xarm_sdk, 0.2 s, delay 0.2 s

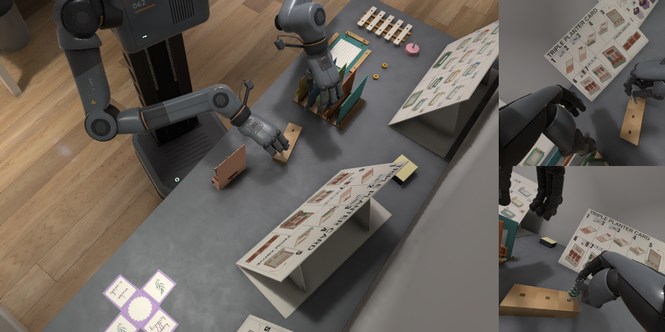R 549 112 69, 29 33 -90, 91 19 36, 0, tips 21 52 117, 25 65 125, 6 44 75, -13 41 67. L 517 256 171, 0 1 -100, -100 2 0, 53, tips 17 -12 123, 27 -82 125, 6 -82 125, -16 -81 121. Camera 1075 -305 1195, -40 24 -88, 52 85 0
right.set_servo_cartesian([548.9, 112.2, 69.0, 158.0, -14.4, 107.4])
right.set_gripper_position(0)
right.move_thumb(21.0, 52.2, 116.5)
right.move_index(25.1, 65.1, 125.5)
right.move_middle(5.6, 43.5, 75.0)
right.move_ring(-13.1, 40.6, 67.0)
left.set_servo_cartesian([517.4, 255.8, 171.4, -179.8, 0.4, -91.3])
left.set_gripper_position(471)
left.move_thumb(16.6, -12.1, 123.5)
left.move_index(26.7, -81.7, 124.8)
left.move_middle(5.6, -81.9, 124.9)
left.move_ring(-15.7, -81.4, 121.2)

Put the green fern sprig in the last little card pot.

right.set_servo_cartesian([549.1, 112.3, 69.2, 158.0, -14.4, 107.4])
right.move_thumb(21.6, 52.9, 115.9)
right.move_index(25.0, 64.8, 125.6)
right.move_middle(5.6, 43.5, 75.2)
right.move_ring(-13.2, 40.6, 67.1)
left.set_servo_cartesian([517.4, 255.7, 171.4, -179.8, 0.4, -91.3])
left.set_gripper_position(474)
left.move_thumb(16.6, -11.8, 123.5)
left.move_index(26.3, -82.0, 124.8)
left.move_middle(5.6, -82.0, 124.9)
left.move_ring(-15.2, -81.6, 121.2)
